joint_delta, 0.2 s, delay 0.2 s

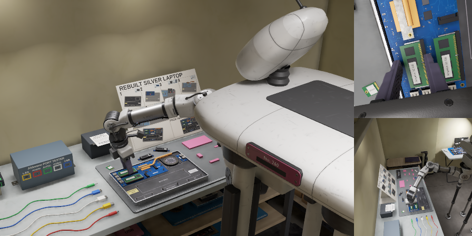R joints 27 102 -110 81 -82 83 145, 820 61 41, -1 -21 -98, -100 7 0, 34. Torso joints 664. Base. Camera -446 740 962, 73 -53 -44, -59 -81 0

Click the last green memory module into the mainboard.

R502505503500504504497500 B500500500
